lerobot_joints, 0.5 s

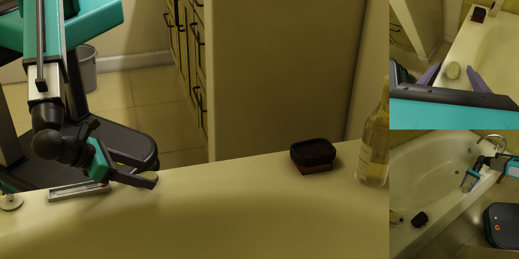R joints 45 68 92 50 -86 65, 562 -224 29, 42 66 -62, 84 -54 0, 82. Torso joints 438. Camera 1225 -916 814, -48 67 -57, 83 56 -4
{"j1.pos": 45.2, "j2.pos": 67.6, "j3.pos": 92.2, "j4.pos": 50.4, "j5.pos": -85.7, "j6.pos": 64.9, "grip.pos": 64, "t1.pos": 437.5}

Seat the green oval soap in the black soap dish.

{"j1.pos": 45.1, "j2.pos": 67.3, "j3.pos": 92.6, "j4.pos": 50.5, "j5.pos": -85.4, "j6.pos": 64.7, "grip.pos": 34, "t1.pos": 437.5}
